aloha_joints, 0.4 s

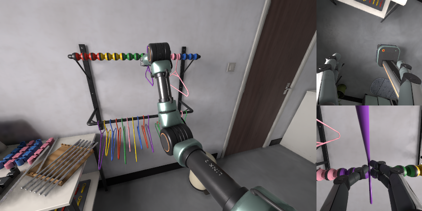R joints 80 6 79 -10 -80 -85, 754 -341 609, 95 -27 -18, 27 96 0, 1, tips 0 -10 145, 12 9 147, -12 9 147. L joints 17 123 119 -53 90 -66, 350 400 353, 0 0 -100, 0 -100 0, 126, tips 0 75 145, 12 -74 147, -12 -74 147. Torso joints 595. Base. Head -30 23. Camera 134 -46 642, 80 -46 -39, -50 -87 0
[0.289, 2.154, 2.073, -0.924, 1.565, -1.156, 1.00, 0.000, 0.075, 0.145, 0.012, -0.074, 0.147, -0.012, -0.074, 0.147, 1.400, 0.102, 1.379, -0.173, -1.398, -1.486, 0.01, 0.000, -0.010, 0.145, 0.012, 0.009, 0.147, -0.012, 0.009, 0.147, 0.595, 0.000, 0.000, 0.000, -0.525, 0.402]

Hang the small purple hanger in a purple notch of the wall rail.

[0.289, 2.154, 2.073, -0.924, 1.566, -1.156, 1.00, 0.000, 0.075, 0.145, 0.012, -0.074, 0.147, -0.012, -0.074, 0.147, 1.437, 0.116, 1.233, -0.155, -1.290, -1.480, 0.00, 0.000, -0.003, 0.143, 0.012, 0.004, 0.145, -0.012, 0.003, 0.145, 0.595, 0.000, 0.000, 0.000, -0.524, 0.402]
